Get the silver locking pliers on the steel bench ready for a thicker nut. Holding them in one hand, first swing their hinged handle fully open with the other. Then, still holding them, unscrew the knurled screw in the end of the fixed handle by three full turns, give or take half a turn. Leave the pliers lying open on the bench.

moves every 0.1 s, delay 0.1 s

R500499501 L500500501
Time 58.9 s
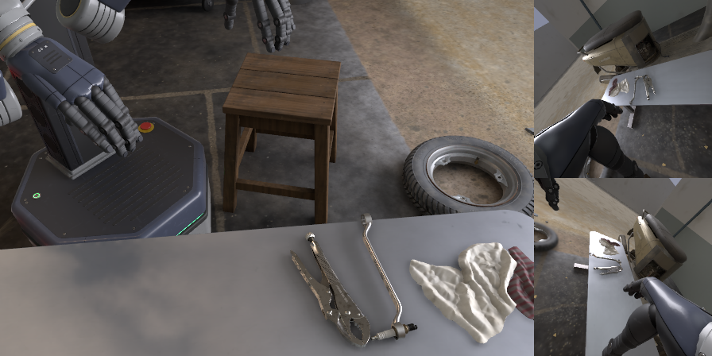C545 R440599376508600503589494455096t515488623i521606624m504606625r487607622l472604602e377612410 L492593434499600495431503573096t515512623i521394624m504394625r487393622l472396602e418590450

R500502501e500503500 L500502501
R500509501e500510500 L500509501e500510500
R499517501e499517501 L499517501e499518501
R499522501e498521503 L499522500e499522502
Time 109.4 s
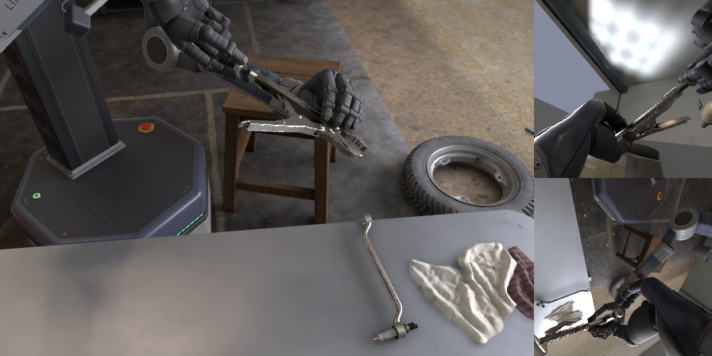C545 R489580389584546473488566574030t515524624i524570625m506570626r490541566l478540559e397577352 L520598377496498400449586500009t515465624i521442625m504440625r487440622l472442610e447619470

R499500501546525485500l501499500
R499500501546525485500
R500499501546525485500
R500499501546525485500
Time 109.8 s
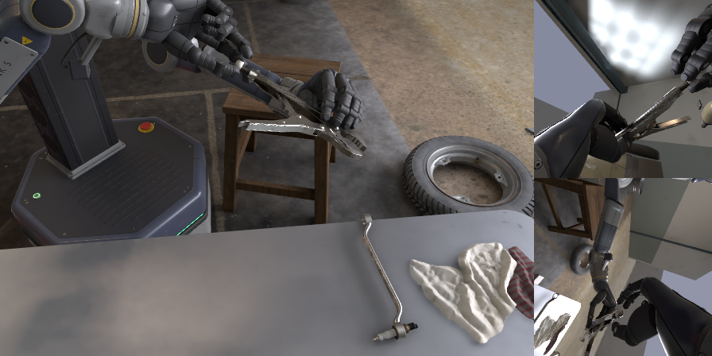C545 R488580388584547473531500595030t515524624i524570625m506570626r490540566l479539559e383604367 L520597377496498400449586501009t515465624i522442625m504440625r487440622l472442610e447619470

R499500502545525485500 Lt504479492i499508497
R499500501544524486500
R499500502539521487500
R500500502534519489500
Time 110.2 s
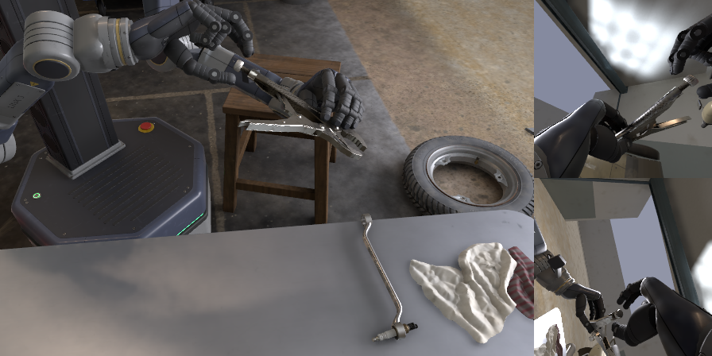C545 R488580388584547474553435554030t515524624i524570625m506570626r490540566l479539559e376622398 L520597377496498400449586500009t515465624i521442625m504440625r487440622l472442610e447619470

R500500501530517491500
R499499501525514492500 Ll500501499
R499499502520511493500
R500500502518510494500
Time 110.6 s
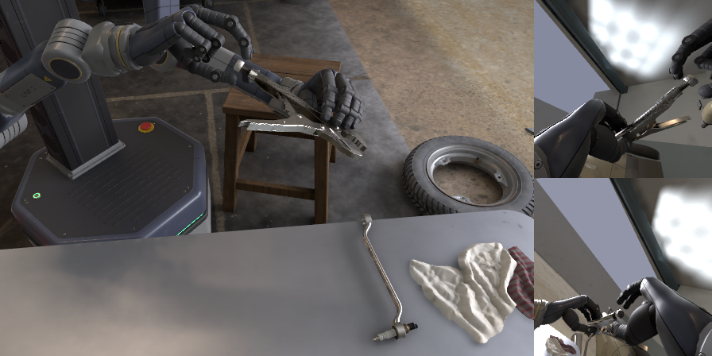C545 R488580388584547474550413505030t515524624i524570625m506570626r490540566l479539559e372625415 L520598377496498400449586500009t515465624i521442625m504440625r487440622l472442610e447619470

R500500501518510494500
R499500500518510494500
R499499500519511494500
R499499500522513493500
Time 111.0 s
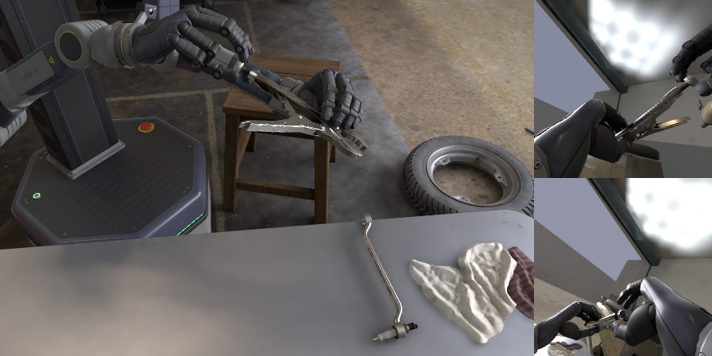C545 R489581389585547474539413470030t515524624i524570625m506570626r490540566l479539559e372625416 L520597377496498400449586500009t515465624i521442625m504440625r487440622l472442609e447619470

R499498500524513492500
R499498500525514492500
R500498500531518490500e533497484
R500499500539522487500
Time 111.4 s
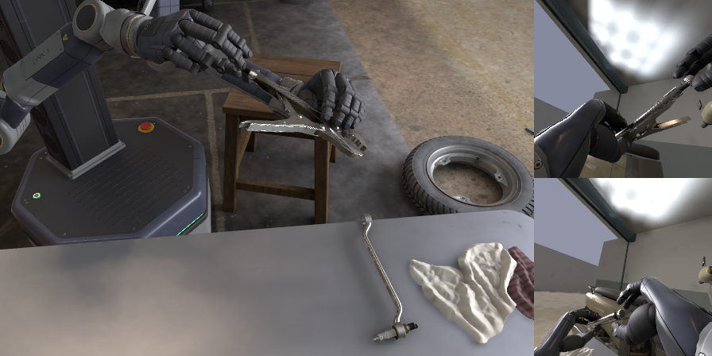C545 R488581389585547474523425438030t515524624i524570625m506570626r490540566l479539559e376625412 L520597377496498400449586500009t515465624i521442625m504440625r487440622l472442609e447619470

R499499500545524486500
R499499500547525486500
R500499501547525486500
R500500501547525487500
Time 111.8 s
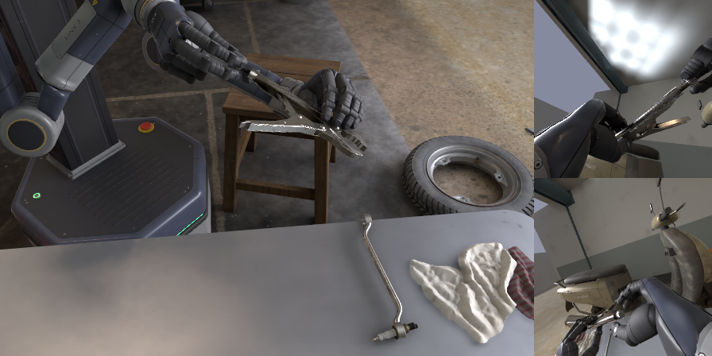C545 R489580388586545474478487403030t515524624i524570625m506570626r490540566l479539559e405617408 L520598377496498400449586500009t515465624i521442625m504440625r487440622l472442609e447619470

R499500501541522489500
R499499501533518491500 Lt504480492m500502499
R499499501529516491500e523485521
R499499501522511494500e515490527
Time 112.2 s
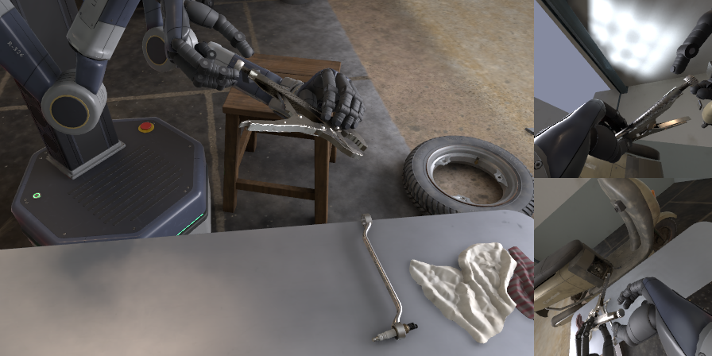C545 R489580388585545473452545424030t515524624i524570625m506570626r490540566l479539559e420609414 L520597377496498400449586500009t515465624i521442625m504440625r487440622l472442609e447619470

R499500501510505498500 Lt504479492
hold
hold
hold
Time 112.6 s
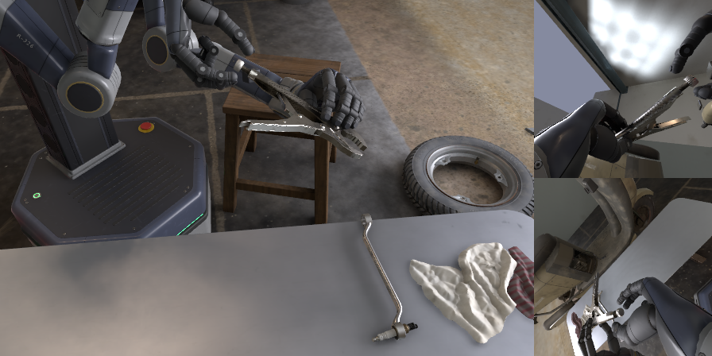C545 R489580389585546474449557436030t515524624i524570625m506570626r490540566l479539559e421608418 L520598377496498400449586500008t515465624i521442625m504440625r487440622l472442609e447619470

R499499500
hold
R498499499
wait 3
R499499501500501499500
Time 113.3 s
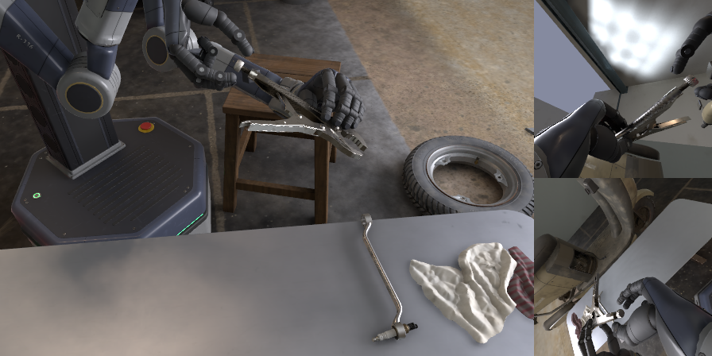C545 R488580388585546474449557435030t515524624i524570625m506570626r490540566l479539559e421608418 L520597377496498400449586500008t515465624i521442625m504440625r487440622l472442609e447619470

Rt500503500i500496500m500495500
R500499502t500504500m500494500
Rt500504500i500495500
R499499501t500504500i500495500m500494499
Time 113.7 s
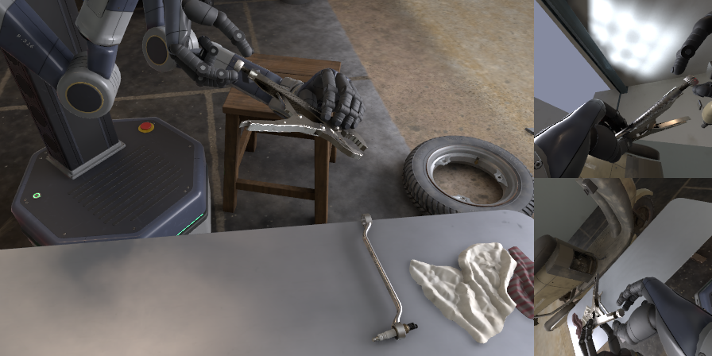C545 R489580389585545473449557436022t515528624i524566625m506564626r490540566l479539559e421608419 L520597377496498400449586500008t515465624i521442625m504440625r487440622l472442609e447619470

Rt500503500i500495500m500494499
Rt500503500i499495500m500495500
Rt500503500i499495500m500496500
Rt500504500i500495500
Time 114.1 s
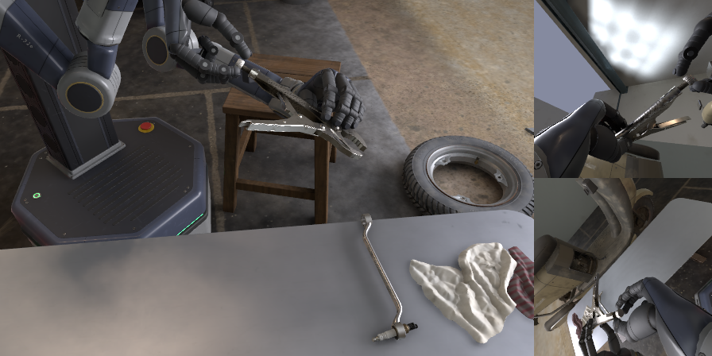C545 R488580389585545473449557436014t515531624i524560625m506559625r490540566l479539559e421608419 L520597377496498400449586500008t516465624i521442625m504440625r487440622l472442609e447619470

Rt500504500i500497500 Lm501502499r500504498l500500501
Rt499500500i500499500
Rt500505499i499497499m500497499r500500499
Rt501510497i499494498m500495498r500500497l500500498
R499499500497498501500t502514495i499493497m500494497l501500497e498502503 Lt504478491i499509497r501503499l500501499
R499499500481489506500r500500497
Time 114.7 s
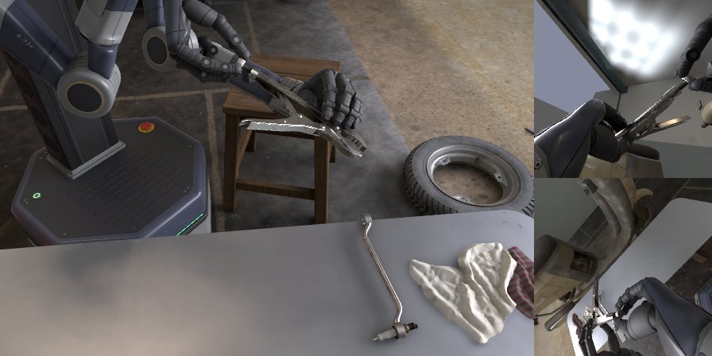C545 R488580389585546473449557435008t515534624i524557626m506556625r490540564l479539558e421608419 L520597377496498400448586500008t516465624i521442625m505441625r487441622l472442610e447619470

R499499500463480512500t501513496i498492497m499493497r500500497l501500497
R499499500455476514500r500500497
R499500501454475514500r500500497l500500498
R499500501453475514500r500500497l500500498
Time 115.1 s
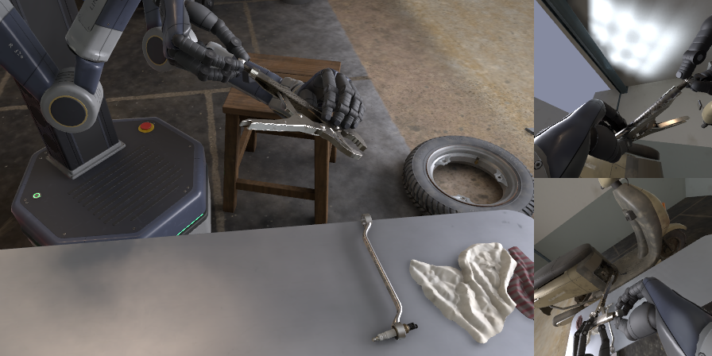C545 R489580388585546473468504405006t515535624i524557625m506555624r490540561l480539555e405618413 L520598377496498400448586500008t516465624i521442625m505440625r488440622l472442609e447619470

R499499501453474514500
R499499501453474515500m500495498r500501498l500501498
R499500501455475514500
R499500501463479511500
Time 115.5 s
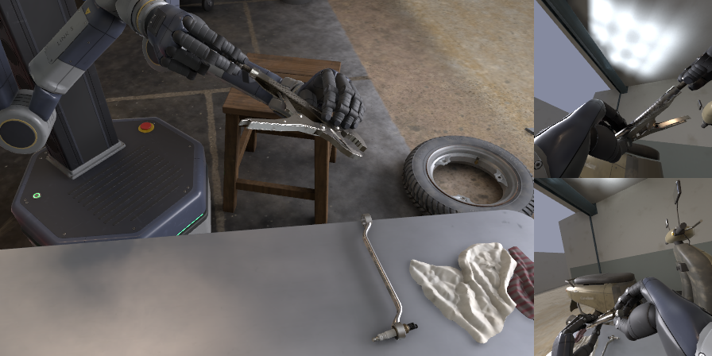C545 R489580388584547474505444417006t515535624i524557625m506555624r491540558l479539553e386624412 L520598377496498400449586500008t515465624i521442625m505440625r488440622l472442609e447619470

R499500500471484508500r499501499l500501499
R499500500474486507500
R499500500476487507500
R499499499479489506500r500501499l500501499
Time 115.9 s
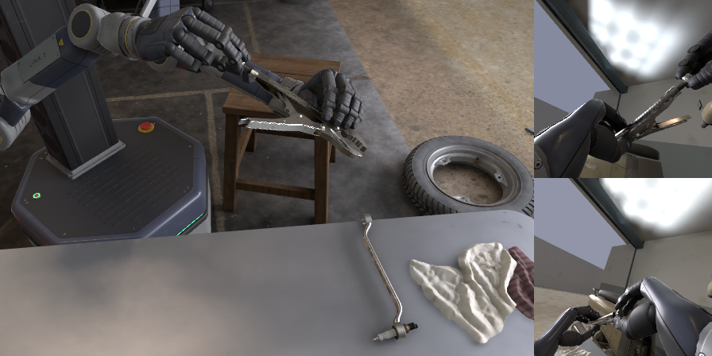C545 R488581389584547474536415463007t515534624i524557625m506555625r490541557l479541552e372625417 L520598377496498400449586500008t515465623i521442625m505440625r488440622l472442609e447619470

R499498500481490505500
R499499500482490505500 Ll501501500
R500499500483490505500r500501499
R500499501482490506500
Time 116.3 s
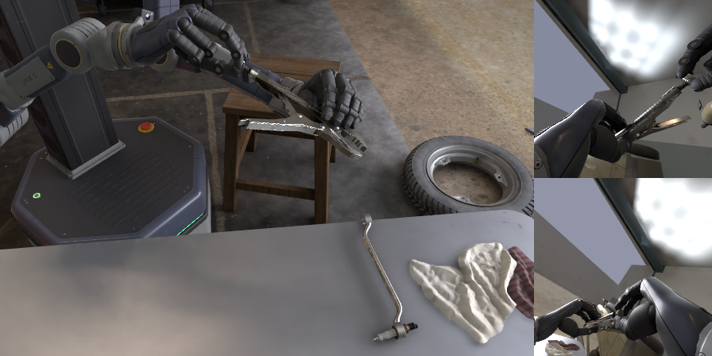C545 R488580388584547473547412494007t515534624i524557625m506555625r490542556l478542551e372625417 L520597377496498400449586500008t515465624i521442625m505440625r488440622l472442609e447619470

R500500502478488507500
R500499502474486508500
R500499501471484509500e515498475
R500499501466481511500
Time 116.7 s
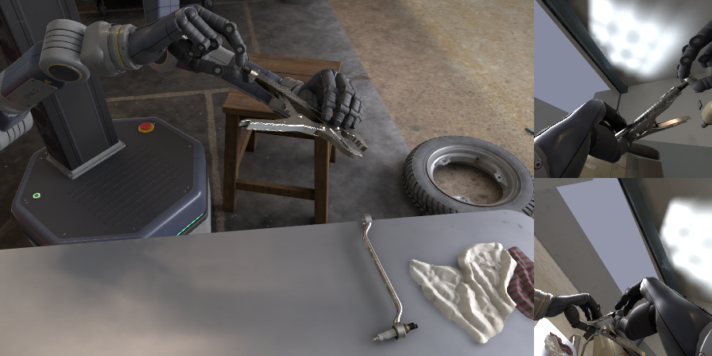C545 R488580388584547473554422532007t515534624i524557625m506555625r490543556l478542551e377625411 L520597377496498400449586500008t515465623i521442625m505440625r488440622l472442609e447619470

R499499501459478513500
R500500502455475515500
R500500501454474515500
R499499500453474515500
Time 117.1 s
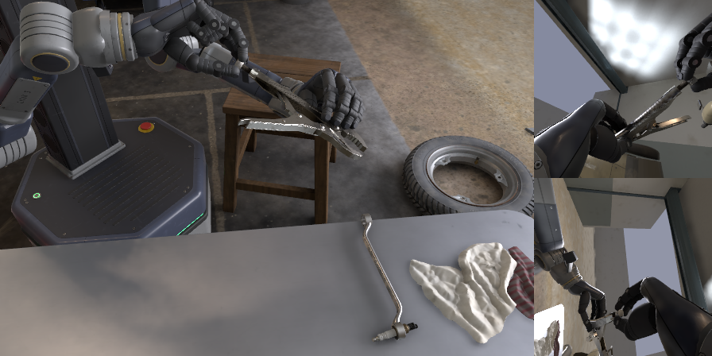C545 R489580389584546472547462580007t515535624i524557625m506555625r490543556l478542551e385620395 L520597377496498400449586500008t515465624i521442625m505440625r488440622l472442609e447619470

R499499501453475516500
R500499501453475516500
R500499501453475516500
R500499501454475515500e527447466
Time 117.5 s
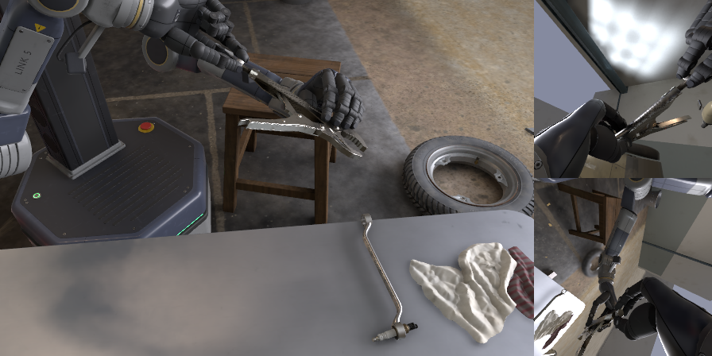C545 R488580389585546472512535593007t515535624i524557625m506555625r490543556l478542551e398604371 L520598377496498400449586500008t515465624i521442625m505440625r488440622l472442609e447619470

R499499500454475515500
R499499501454475515500e521439475
R500499502454475515500e516426475
R500499501454475515500e514420483
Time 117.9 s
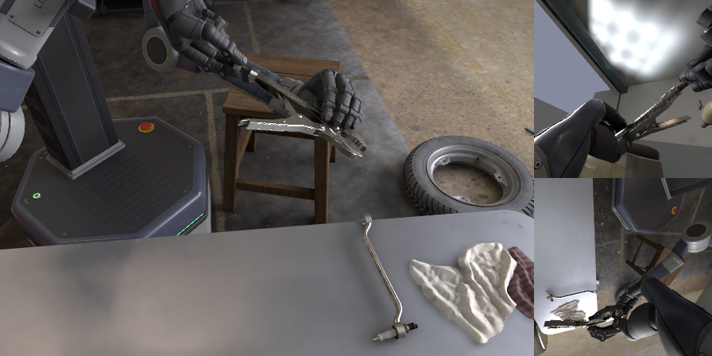C545 R488580389585545473469584544007t515535624i524557625m506555625r490543556l478542551e409579358 L520598377496498400449586500008t515465624i521442625m505440625r488440622l472442609e447619470

R499499500454475515500e515419495
R499499500467482511500e511439503
R500499500486493505500
hold
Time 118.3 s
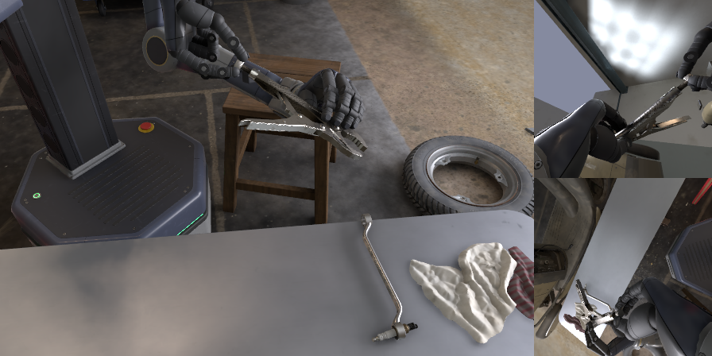C545 R488580389585545473448581472007t515535624i524557625m506555625r490543556l478542551e415546355 L520597377496498400449586500008t515465624i521442625m505440625r488440622l472442609e447619470

R499500500500500500500
hold
hold
hold
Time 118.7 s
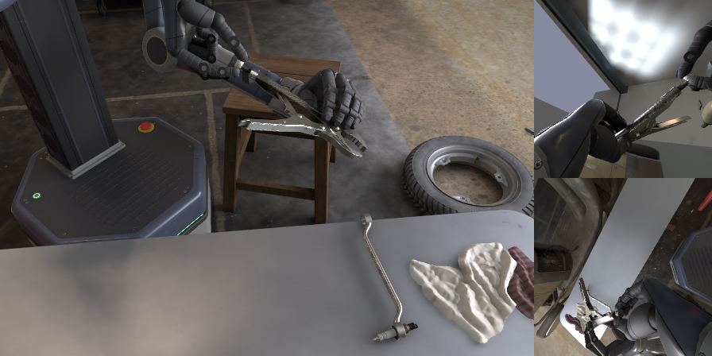C545 R488580388585546473448580471007t515535624i524557625m506555625r490543556l478542551e415546355 L520598377496498400449586500008t515465624i521442625m505440625r488440622l472442609e447619470

R500499501
R500500501
R500500502
hold
Lt506478491
hold
Rt500509497i499494498m500497499
Rt500503499i500498499m500499499
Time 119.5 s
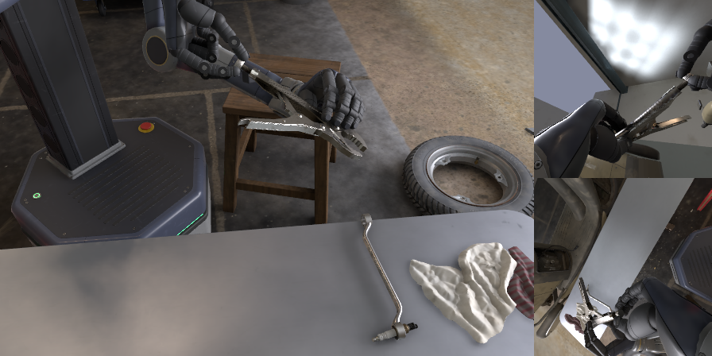C545 R488580389585546473448580471008t515534624i524557625m506555625r490543556l478542551e415546355 L520598377496498400449586500008t516465624i521442625m505440625r488440622l472442609e447619470

Rt500499500i500501500m500501500
Rt500498500i500503500m500502500
Rt500497500i500504500m500504500
Rt500496500i500505500m500506500r500500501
Rt500492500i500509500m500512500r500497503l500499501
Rt500494500r500498506l500498505
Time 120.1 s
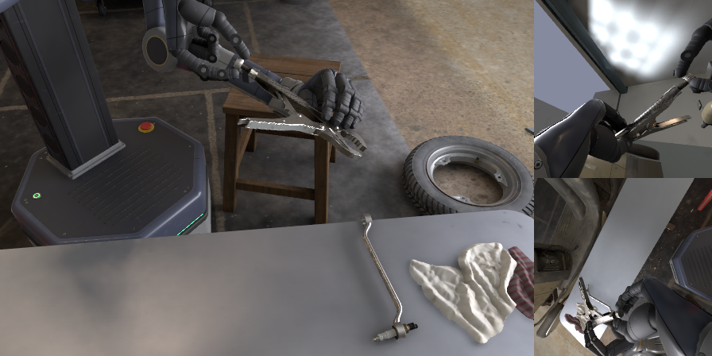C545 R489580389585545473448580471015t515531624i524561625m506559625r490543556l478542551e415546355 L520597377496498400449586500008t516465624i521442625m505440625r488440622l472442609e447619470

Rr500499504l500499504
Rr500500503l501499506
R499499500504502499500t500495500i500505500m500504500r500500502
R499499500518509494500t500487500i500513500m500512500r500500502l501499504
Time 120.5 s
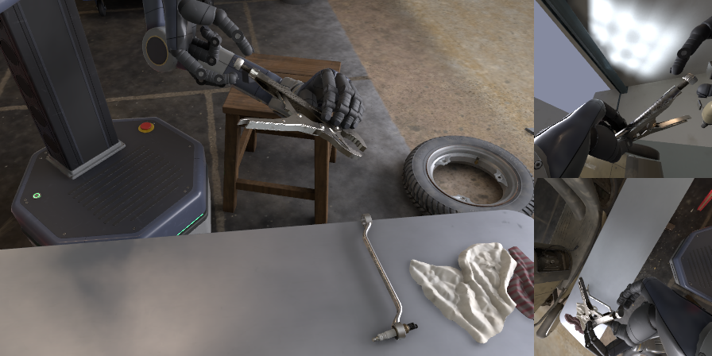C545 R489580389585546473448580472030t515525624i524569625m506569625r490540561l478539557e415547355 L520597377496498400449586500008t516465624i521442625m505440625r488440622l472442609e447619470

R499500500531517490500t500480500i500520500m500519500r500500502l500500502
R499499500537520488500r500500502
R500499501538521487500t500491500m500509500r500500502
R500499501538521487500r500500502
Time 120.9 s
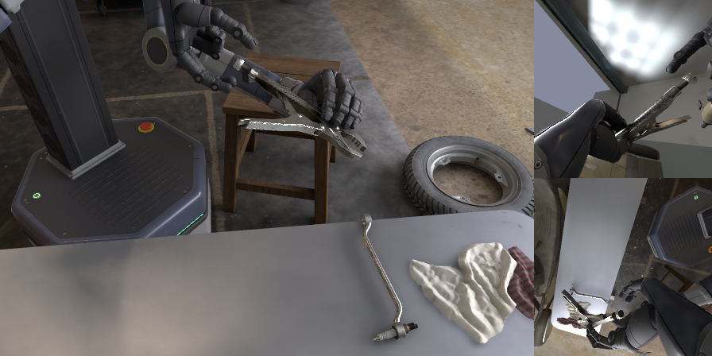C545 R488580389585546473457589516065t515507624i524587625m506587625r490540564l479539559e408557352 L520598377496498400449586500008t516465624i521442625m505440625r488440622l472442609e447619470

R499499501538520487500e472545500
R499499500538520487500
R499499501538520487500
R499500501538520487500
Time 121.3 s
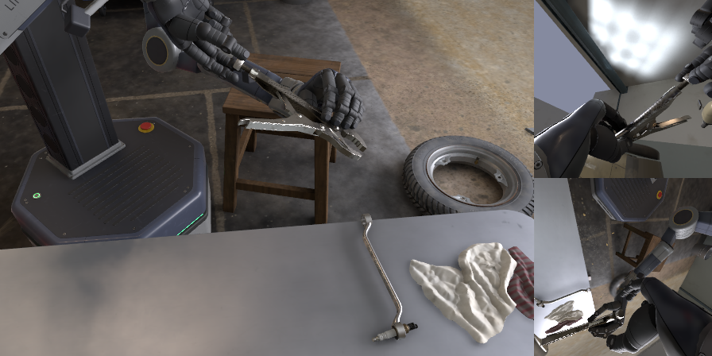C545 R489580389585546472492561579071t515504624i524590625m506590625r490540566l478539559e394583354 L520597377496498400449586500008t516465624i521442625m505440625r488440622l472442609e447619470

R498498501534518488500 L498498501500500499500
R494490501522511493500 L494497501499501497500
R491485501510504498500 L490497502498501494500
R494490499506501502500 L489498502498501494500
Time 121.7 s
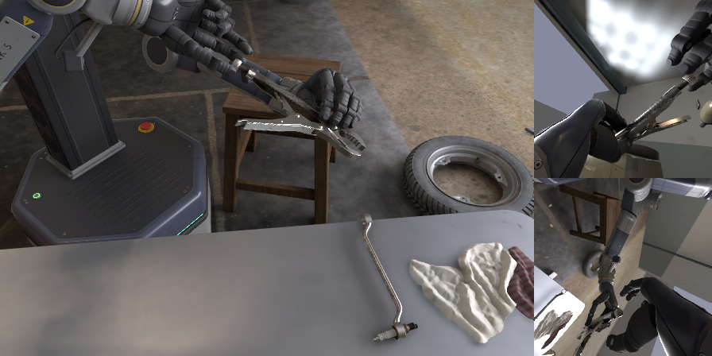C545 R487578389585546473518523596071t515504624i524590625m506590625r490540566l479539559e387595360 L518597377495498400452588500008t516465624i521442625m505440625r488440622l472442609e447619470

R499497496507500504500 L490498501498502494500t504478491i500510496m499502499r500503499
R502500495508500505500 L490498501498502494500
R503501495508500505500 L491497501498501495500
R503500495508500505500 L490497501499501495500
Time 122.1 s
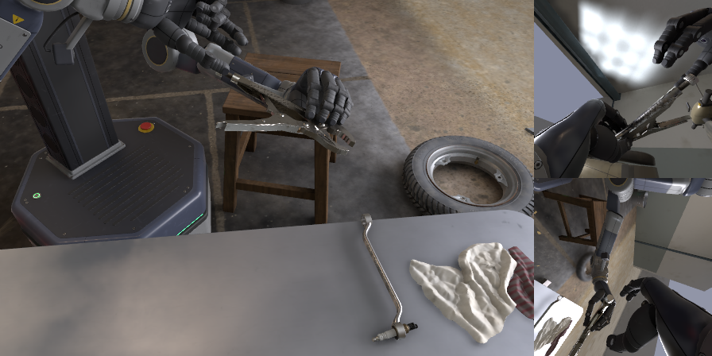C545 R486577387582553478517514597071t515504624i524590625m506590625r490540566l479539559e388594359 L514597378493496400460592499008t516465624i521442625m504440625r487440622l472442609e447619470

R505502494508499506500 L490497502499502494500
R511508491506498507500e508490496 L490498502498502494500
R518513487503497507500 L490498501498501495500
R521514485502497507500 L490497501498501495500
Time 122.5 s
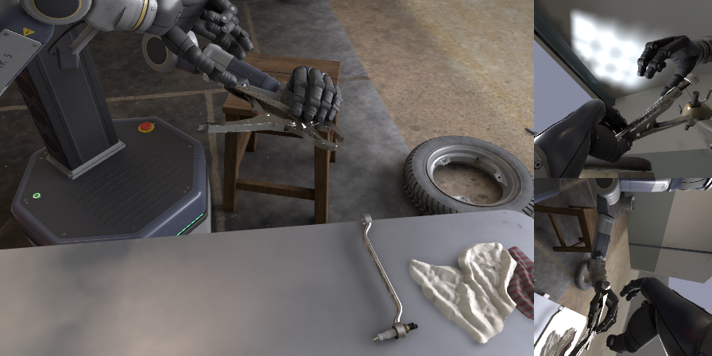C545 R490580383576563486514504599071t515504624i524590625m506590625r490540566l479539559e392590358 L509596378490494401469595497008t516465624i521443625m504440625r487440622l472442609e447619471

R520512487502497507500 L491497502499502495500
R512506493 L494498501499501497500
L498498501
L499498501
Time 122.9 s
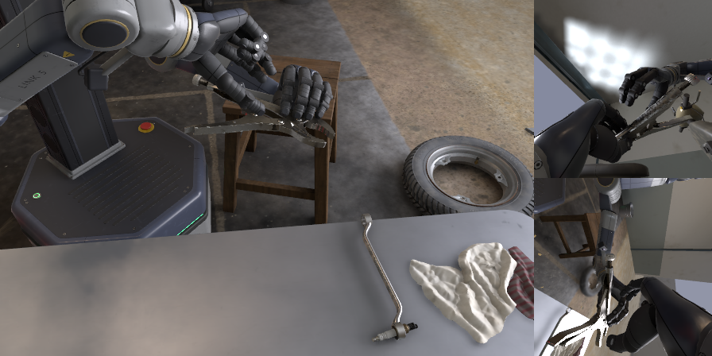C545 R497584379571569490511503599071t515504624i524590625m506590625r490540566l478539559e397587357 L506596378489493401475597496008t516465624i521443625m504440625r487440622l472442609e447619471

hold
hold
Rt500498501i498503501m500493499
Rt500493501i496508501m499478490
Rt500488499i494513499m499459469
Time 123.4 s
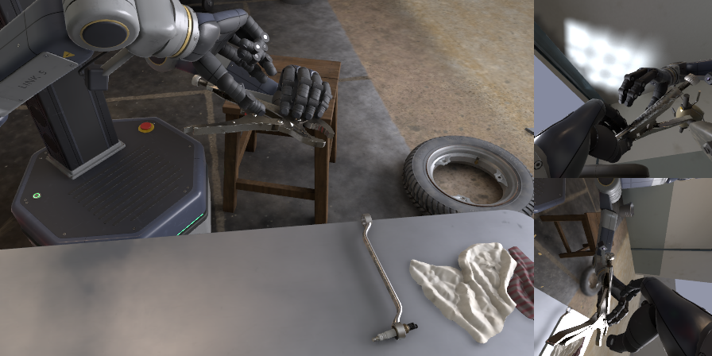C545 R497584379572569490511503599071t515502625i523592626m506585624r490540566l478539559e397587357 L506596378489493401475597496008t516465624i521443625m504440625r487440622l472442609e447619471

Rt500487498i493512498m500464455
Rm501480467
Rm501495482
Rm501498493
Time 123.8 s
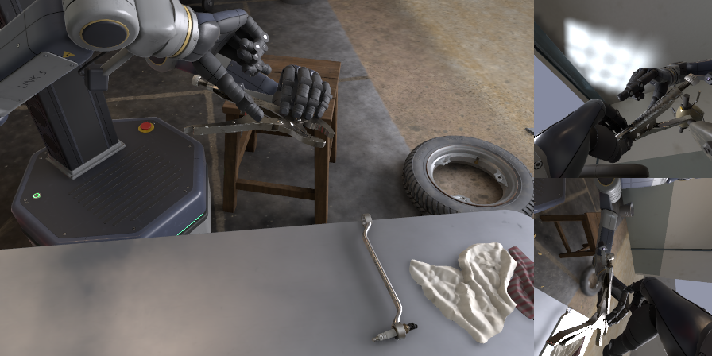C545 R497584379572569490511503599071t515489623i516605624m505545582r490540566l479539559e397587357 L506596378489493401475597496008t516465624i521443625m504440625r487440622l472442609e447619471

Rm500500495
Rm500500498
hold
Ri500499500
R500502500t500509501i500491501 Ll499501500
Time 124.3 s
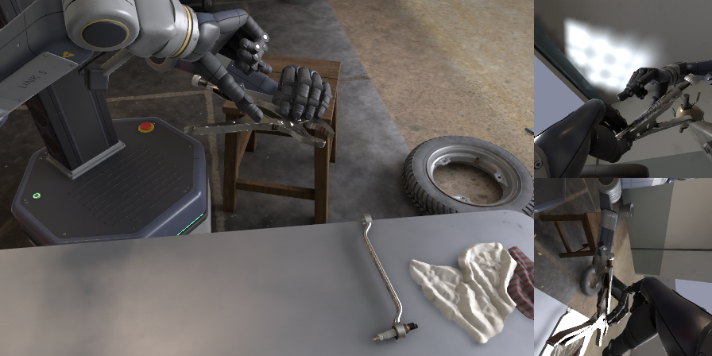C545 R497584379572569490511503599071t515488623i515604624m506544574r490540566l479539559e397587357 L506596378489493401475597496008t516465624i521443625m504440625r487440622l472442609e447619471

R501507500499500500500t500511501i500488501
R501510499t500513501i500492500
R500511499t500511500i500496498
R500511499499500499500t500506500i500500499
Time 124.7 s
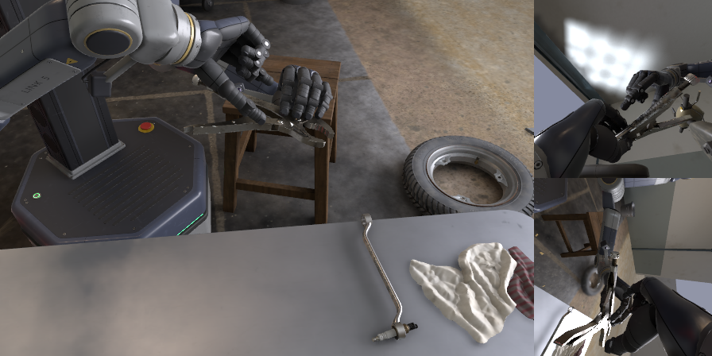C545 R497587378572569490511504599053t515499624i515591627m506544574r490540566l479539559e397588358 L506596378489493401475597496008t516465624i521443625m504440625r487440622l471442610e447619471

R501511500t500504500i500497500
R501510500t500505500i500495500m500500499
R501510500t501514500i501486500m500500497r500500498l500500498
R500507500t500505500i500497500m500500499r499500500l501500500
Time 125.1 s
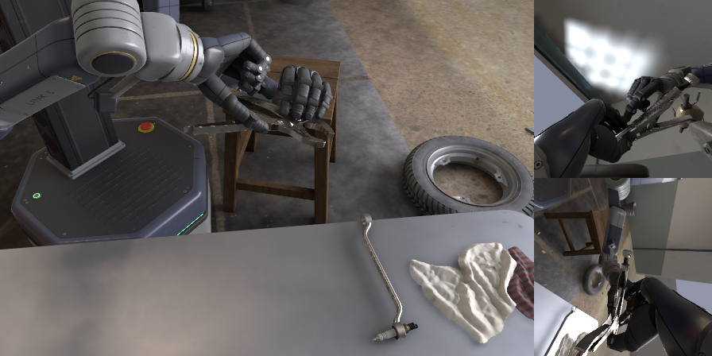C545 R498593377572568489511505599042t515508624i515586626m506544574r490540566l478539559e395592360 L506596378489493401475597496008t516465624i521443625m504440625r487440622l471442610e447619471

R500503500t500496500i500503500m500500501r500500501
R499500500499500499500t500493500i499506500l500500501
R499499501t500498500i499501500 Lr500504498l501500500
R500499501500500500500t500504500i500496500
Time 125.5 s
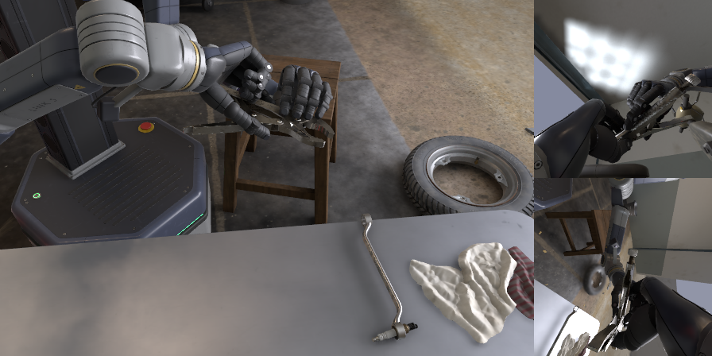C545 R498594377573568489511505599043t515507625i515586626m506544574r490540566l479539559e395593360 L506596378489493401475597496008t516465624i521443625m504440625r487440622l471442610e447619471

R500499501i500497500
Rt500504500i500496500
Rt500504500i500496500
Ri500496500
Rt501500500i500499500
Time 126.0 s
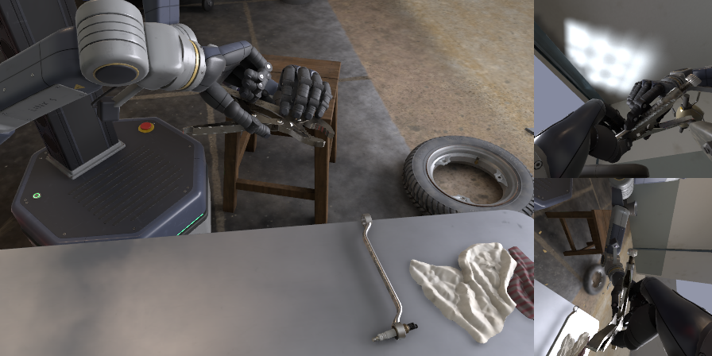C545 R498594377572568489511505599035t515513625i515582626m506544574r490540566l478539560e395592360 L506596378489493401475597496008t516465624i521443625m504440625r487440622l472442610e447619471

Rt501511499i501488499m500500498r500500498l501500499
Rt502523496i502477496m500500497r500500497l501500497
Rt502529494i503471493m500500497
Rm500500497r500500497l501500497
Rt503530493i504468492m500500497r500500497
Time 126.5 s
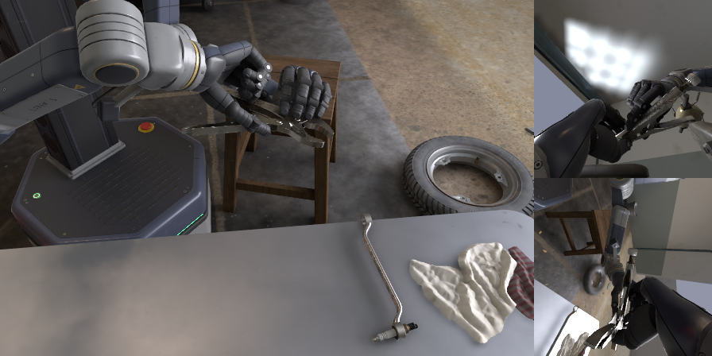C545 R498594377572568489511505599031t515516624i515579625m506544571r490540563l479539556e395592360 L506596378488493401475597496008t516465624i521443625m504440625r487440622l472441610e447619471

Rm500500497r500500497l500500498
Rm500500497r500500497l500500498
Rm500500497l500500498 Lt504477491m501502500r501503499l501502499
Rm500500497r500501497l500501498 Lt503478492i499509497
Lt502489497i499504499m500501500r500502499l500501500
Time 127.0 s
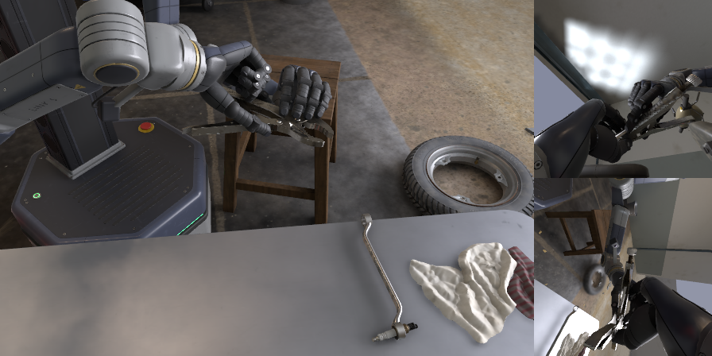C545 R498594377572568489511505599030t515516624i516579626m506544567r491540559l479539554e395592360 L506596378488493401475597496008t516465624i521443625m504440625r487440622l472442610e447619471

Rm500501497l500501498 Lt500501500i500499500m499500500r499500500l500499501
Rr499501499 Lt500501500i500498500m499498500r499498500l500497500
Lt500502499i501497500m500497499r500497500
Lt500502499i500496500m500495499r500496500l500495500
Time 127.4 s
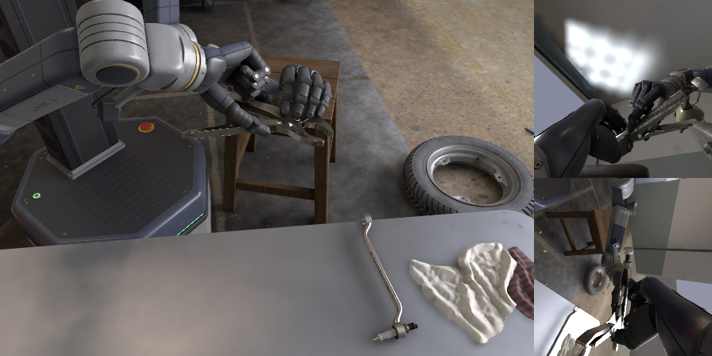C545 R498595377572568489511505599031t516516624i516578626m506545563r490541557l479541552e395592360 L506596378489493401475597496012t516469624i521442625m503440625r487438622l472441610e447619471

Rt502531492r500501499l500501499 Lt500507500i500491501m500491500r500491500l500488500
Lt500510500i500489500m500491500r500491500
Lt500507500i500491500r501494500l500491500
Lm500497500l500495500
